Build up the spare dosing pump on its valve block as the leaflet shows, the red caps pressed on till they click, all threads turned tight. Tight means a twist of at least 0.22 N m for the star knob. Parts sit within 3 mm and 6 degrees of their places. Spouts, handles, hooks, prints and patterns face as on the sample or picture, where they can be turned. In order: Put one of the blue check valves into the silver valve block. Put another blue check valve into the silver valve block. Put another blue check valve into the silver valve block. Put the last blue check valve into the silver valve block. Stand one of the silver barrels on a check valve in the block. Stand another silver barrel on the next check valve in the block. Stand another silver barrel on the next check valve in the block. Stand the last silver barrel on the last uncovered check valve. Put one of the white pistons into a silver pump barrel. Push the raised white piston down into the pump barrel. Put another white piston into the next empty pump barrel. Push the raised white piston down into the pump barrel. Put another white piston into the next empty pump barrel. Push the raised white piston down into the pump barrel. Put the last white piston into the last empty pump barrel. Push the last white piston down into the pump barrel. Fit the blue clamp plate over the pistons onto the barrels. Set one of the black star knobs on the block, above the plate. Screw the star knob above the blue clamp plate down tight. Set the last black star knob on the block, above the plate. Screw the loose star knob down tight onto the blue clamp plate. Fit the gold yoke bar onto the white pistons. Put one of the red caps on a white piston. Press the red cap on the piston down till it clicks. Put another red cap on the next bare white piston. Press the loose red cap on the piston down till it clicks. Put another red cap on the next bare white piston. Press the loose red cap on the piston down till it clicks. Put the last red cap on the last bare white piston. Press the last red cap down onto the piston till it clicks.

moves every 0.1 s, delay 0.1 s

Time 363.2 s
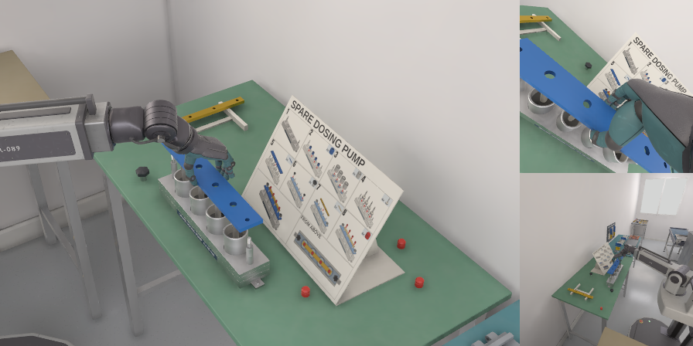C539 R471761574498600499582502557052t517513623i520580623m504580623r487580619l472585605e427711554

hold
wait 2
R501500501
hold
hold
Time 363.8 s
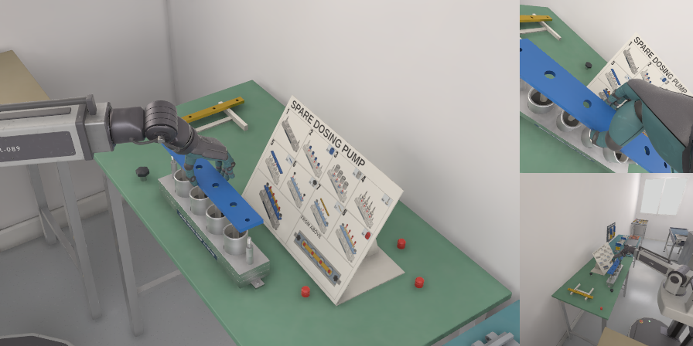C539 R471761574498600499582502558052t517513623i520580623m504580623r487580619l472585605e427712554

hold
R501500500500499501500
R501502500501498501500
R501502500
R500502500
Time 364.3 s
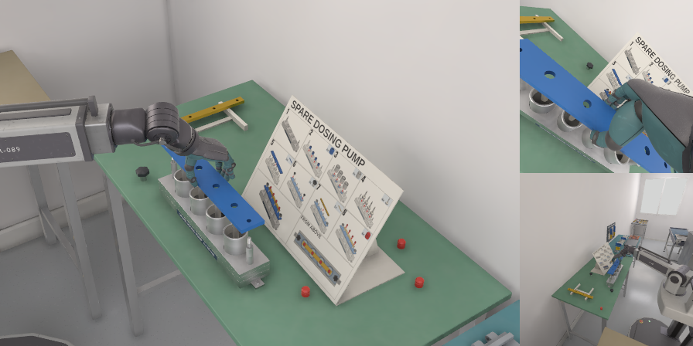C539 R471762574498600500581502559052t517513623i520580623m504580623r487580619l472585605e428712554

R500505500
R501508500
R501509500
R501509500
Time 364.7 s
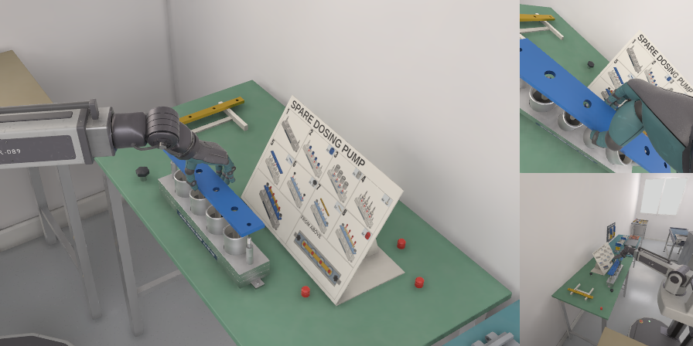C539 R471766574498600500581502559052t517513623i520580623m504580623r487580619l472585605e428715554

R500508500
R501508501
R501508501
R500506500
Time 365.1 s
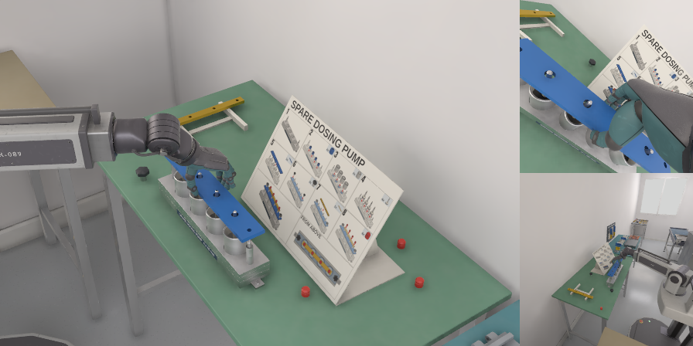C539 R472769574498600500581502559052t517513622i520580623m504580623r487580619l472585605e428718554

R500503500
hold
hold
hold
R502499501
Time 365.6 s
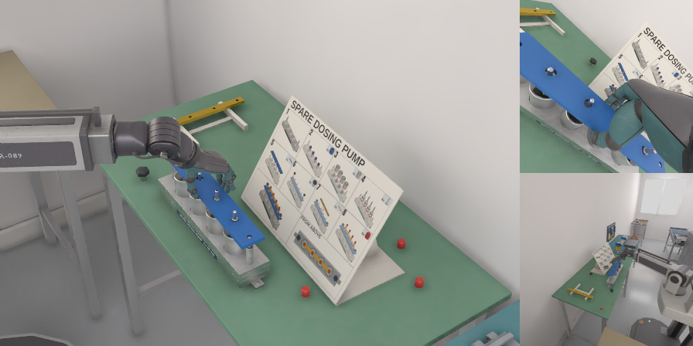C539 R471770574497600500581502559052t517513622i520580623m504580623r487580619l472585605e428719554

hold
R501500502
R500500502
R499499501
R498499501
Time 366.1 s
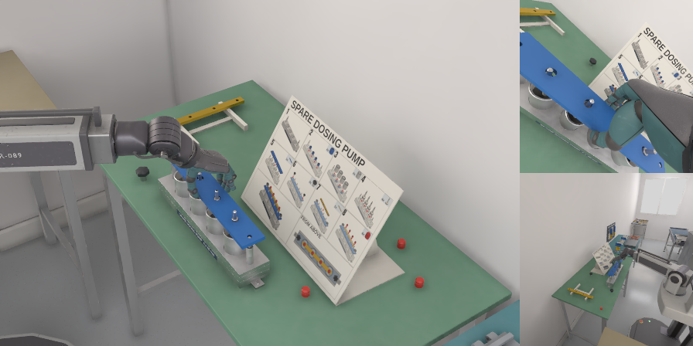C539 R472770574498600500581502559052t517513622i520580623m504580623r487579619l472585605e428719554

R499500500
R500499499
R501499499
R502499499
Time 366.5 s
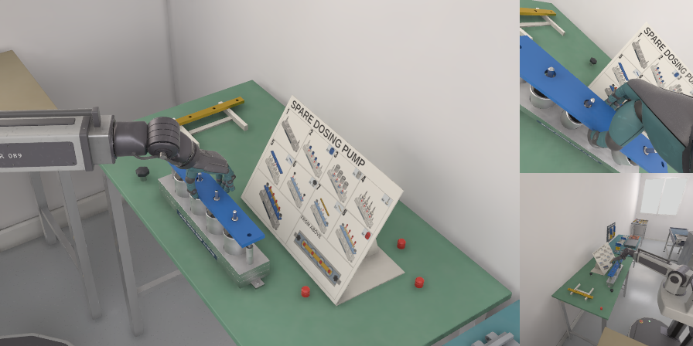C539 R471770574498600500581502559052t517513623i520580623m504580623r488580619l472585605e427719554

hold
R502499500
R502499502
hold
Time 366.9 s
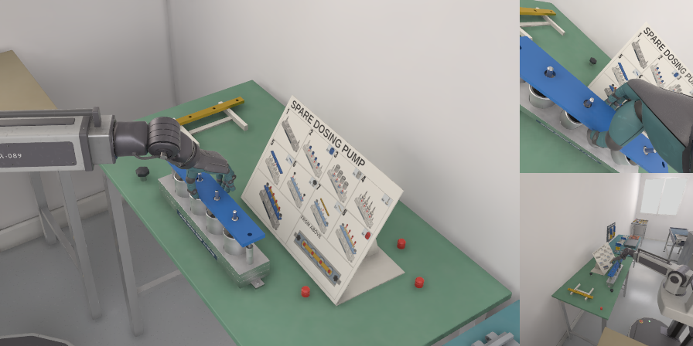C539 R472770574498600500581502559052t517513623i520580623m504580623r488579619l472585605e428719554

hold
R500499500
hold
hold
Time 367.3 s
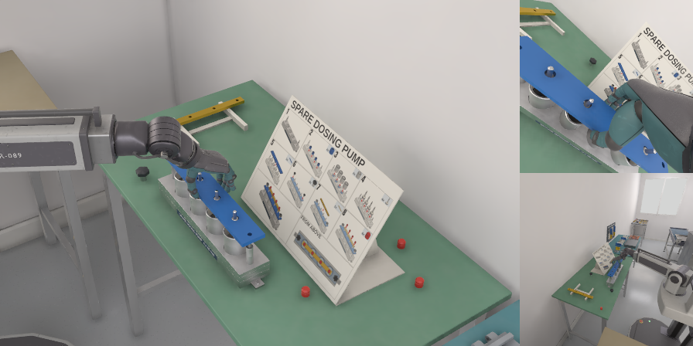C539 R471770574498600500581502559052t517513623i520580623m504580623r488579619l472585605e428719554

hold
R500500501499501500500
R500501500498501499500
hold
